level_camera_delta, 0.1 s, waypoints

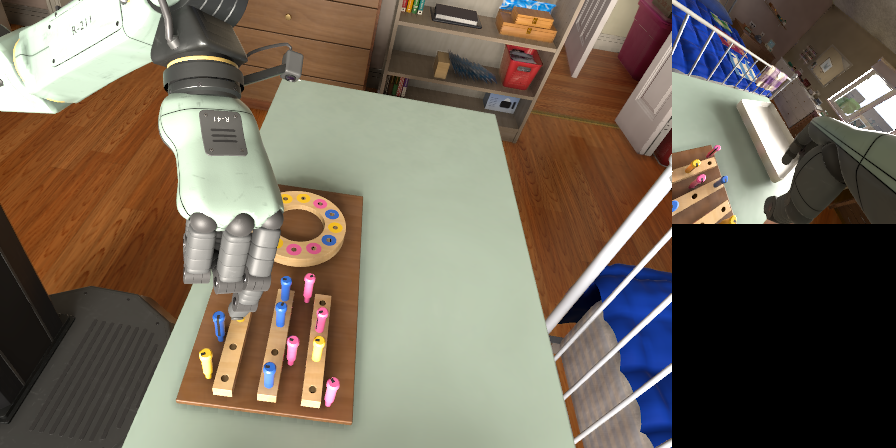R -58 356 274, -12 97 -21, 43 -14 -89, 35, tips 20 17 149, 20 90 150, 8 53 90, -13 48 80. Camera 582, 9 70 71, 99 -13 0

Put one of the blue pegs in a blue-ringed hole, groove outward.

R513533538498497511487t500510500i500490500m500500500r500500500
